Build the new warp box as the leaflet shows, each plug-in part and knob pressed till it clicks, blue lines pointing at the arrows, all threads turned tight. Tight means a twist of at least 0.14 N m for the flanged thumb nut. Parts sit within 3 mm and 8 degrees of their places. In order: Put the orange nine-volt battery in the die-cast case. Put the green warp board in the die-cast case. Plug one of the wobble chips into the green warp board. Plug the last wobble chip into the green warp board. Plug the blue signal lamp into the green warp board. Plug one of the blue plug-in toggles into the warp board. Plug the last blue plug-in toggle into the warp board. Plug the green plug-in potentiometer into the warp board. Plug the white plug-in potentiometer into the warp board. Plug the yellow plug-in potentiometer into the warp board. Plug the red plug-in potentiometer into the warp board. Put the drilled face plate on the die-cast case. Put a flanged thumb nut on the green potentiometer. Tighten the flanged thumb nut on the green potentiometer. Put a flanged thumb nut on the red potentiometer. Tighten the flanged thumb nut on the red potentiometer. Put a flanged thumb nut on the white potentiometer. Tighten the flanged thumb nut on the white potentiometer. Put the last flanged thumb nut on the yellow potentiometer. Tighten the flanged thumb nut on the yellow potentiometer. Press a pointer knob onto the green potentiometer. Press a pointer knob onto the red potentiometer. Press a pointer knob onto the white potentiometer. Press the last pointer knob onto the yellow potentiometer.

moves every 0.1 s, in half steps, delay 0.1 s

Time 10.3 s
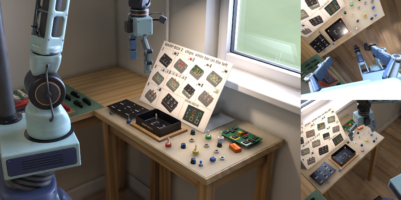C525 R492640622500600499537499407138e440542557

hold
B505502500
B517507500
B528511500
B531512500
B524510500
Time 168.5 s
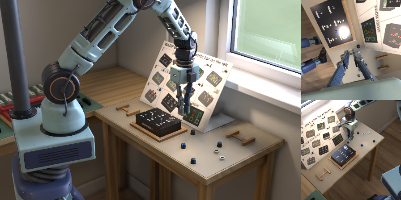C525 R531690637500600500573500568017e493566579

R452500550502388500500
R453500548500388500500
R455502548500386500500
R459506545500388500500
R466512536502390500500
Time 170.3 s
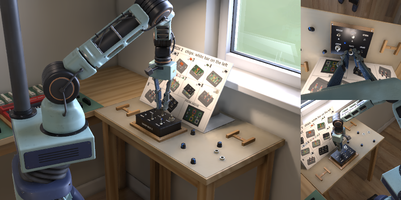C525 R513695657500600500410500544017e503579582

R500516500
R500518500
R500518500500504500505
R500514500500524500500
R500508500500548500500
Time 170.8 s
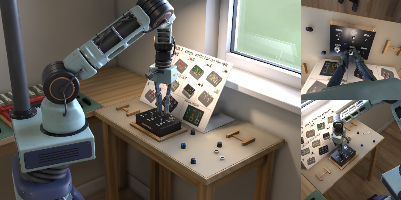C525 R513699656500600500411500545017e504581583

R502502500498578498500
R502502500500602500500
R502502500500612500500
R502502500498616500500
R502502500498616500500
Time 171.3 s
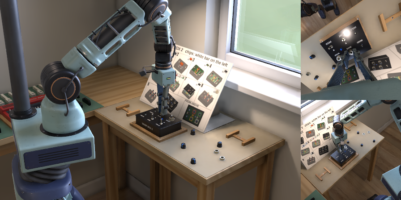C525 R513700657500600501468499595017e499576588

R502502500500616500500
R502502500500614500500
R502502500498614500500
R502502500498614500500
R502502498500614500500
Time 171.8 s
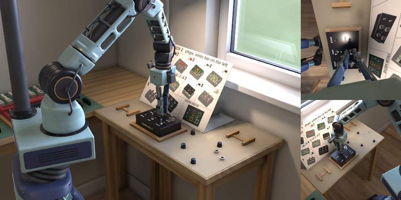C525 R513700657500600500569500572017e490571595

R502502498500614500500
R502502500498614500500
R502502500498616502500
R502502498500614500500
R502502498500614500500
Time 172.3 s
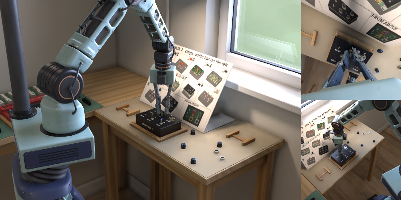C525 R513700657500600500599500483017e482569601

R502502500500614500500
R502502500500614500500
R502502500500612500500
R502502500500614502500
R502502500500616502500
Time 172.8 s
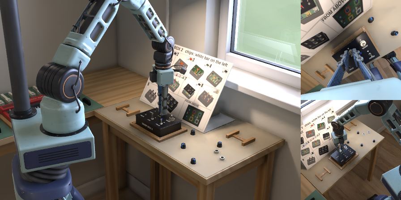C525 R513700657500600500521500402017e473568608

R502502500500614500500
R502502500500614498500
R502502500500614500500e472504521
R502502500500616500500
R502502500500614500500
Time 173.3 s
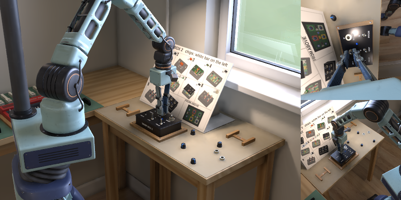C525 R513700656500600500423500436017e465569614

R502502500500616500500
R502502500500614500500
R502502500498614500500
R502502500498616500500
R502502500500606500500
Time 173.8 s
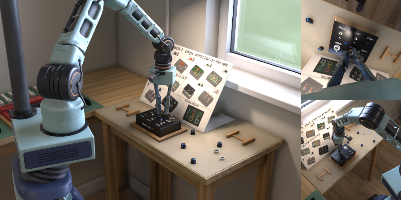C525 R513700656500600500408500539017e457572621

R502502500500566500500e476516519
R502502500500522500500
hold
hold
R502502500500474500510
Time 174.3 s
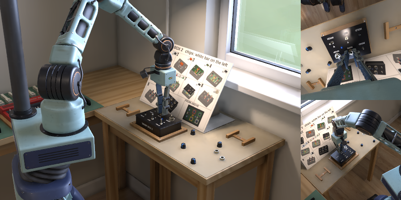C525 R513700656500600500439500579017e452575625

R502502500500444498509
R502502500500414498500
R498500500500392500500
R500498500500382500500
R500500500500382498500
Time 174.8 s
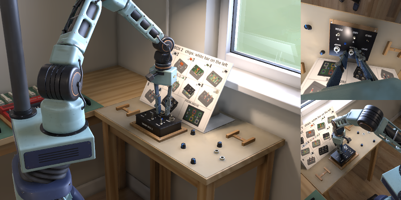C525 R513700656500600500405500532026e456572621

R498500500500382498500
R498500500498382500500
R500500500498382500500
R500500500500382500500
R500500498500382500500
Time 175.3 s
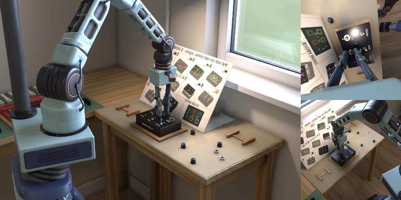C525 R513700657500600499430500428026e465569615

R500500500500384500500
R500500500500382500500
R500500500500382500500
R500500500500382500500
R500500500500384500500
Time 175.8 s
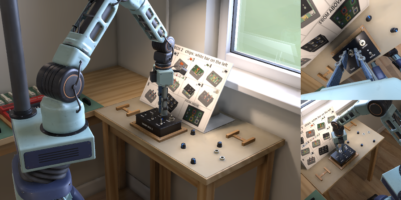C525 R513700656500600500535500406026e474568608

R500500500500382500500
R500500500500382500500
R500500500500382498500
R500500500500382498500
R498500498500384500500
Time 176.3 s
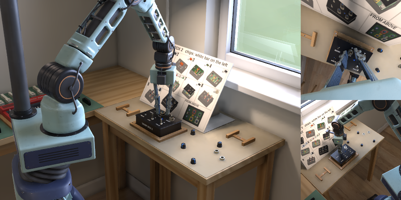C525 R513700657501600500600499491026e483569601

R500500498500382500500
R500500500500382500500
R500500500500382500500
R500502500500384500500
R500500500500384498500
